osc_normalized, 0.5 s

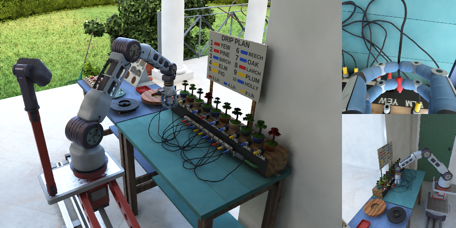R 490 -595 144, -3 -1 -100, 100 9 -3, 0, tips 18 -7 131, 18 7 131, -18 12 130, -18 -11 130. Base. Camera -831 299 915, 73 -50 -46, -56 -83 0

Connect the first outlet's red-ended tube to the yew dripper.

[-0.120, -0.368, -0.104, -0.003, -0.029, -0.190, 1.00, 0.000, 0.017, -0.011, 0.000, -0.029, -0.017, 0.000, -0.026, -0.014, 0.000, 0.025, -0.017, 0.000, 0.000, 0.000]
